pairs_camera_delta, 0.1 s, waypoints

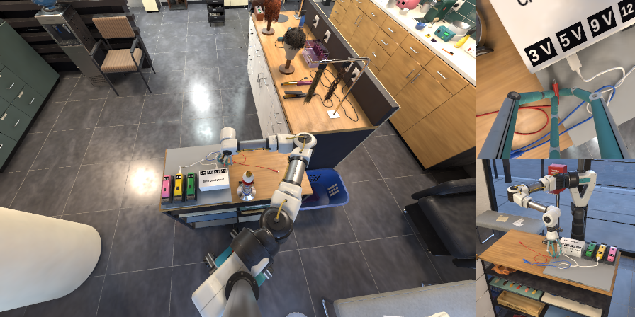R -84 30 1133, -11 49 86, -65 -69 31, 5, tips 0 -8 198, 11 7 200, -5 0 197. Base. Head -42 60. Camera 1027, 0 -50 -87

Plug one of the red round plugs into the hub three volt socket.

position x=+0 y=-8 z=-15 rotation rx=+0.4 ry=-3.7 rz=+2.1 grip=+3 thumb thumb_x=+0 thumb_y=+13 thumb_z=-5 index index_x=-22 index_y=-14 index_z=-10 middle middle_x=+16 middle_y=-6 middle_z=-7 | base forward=+0 left=+0 turn_left=+0.0 | head pan=+0.1 tilt=+0.0
